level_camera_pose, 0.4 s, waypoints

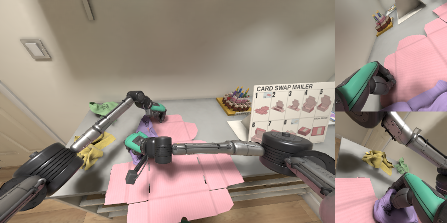R -143 452 250, -23 96 17, -78 -28 56, 0, tips 13 45 122, 22 50 126, 3 48 126, -12 47 121, -28 85 110. L -38 471 455, 0 100 1, -87 1 -50, 0, tips 13 -50 121, 21 -50 125, 4 -50 124, -13 -51 122, -28 -53 109. Base. Head -6 33. Camera 489, 1 66 75, 100 -1 0
R464613313477596517422472556000t500500500i500500500m500500500r500500500l500500500 L491618364500600501413501450000t500500500i500500500m500500500r500500500l500500500 B500500500 E500500

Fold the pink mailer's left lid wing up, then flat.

R464613312477596517422472556000t508533478i496475487m502487492r500501500l500502500 L484616368499600500417500444000t508468479i498520489m501510494l500498500 E501500
